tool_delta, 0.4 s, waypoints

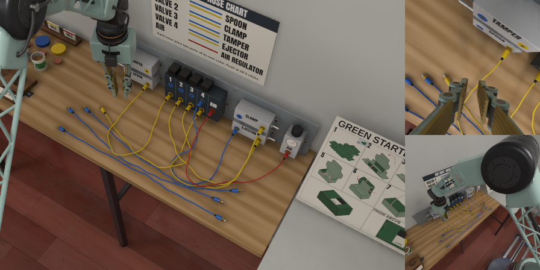R -211 1142 975, 0 100 0, 100 0 -8, 22. Base. Camera 2098, 4 82 57, 100 -5 0

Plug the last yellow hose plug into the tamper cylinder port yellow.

R479454538500500445500 B500500500
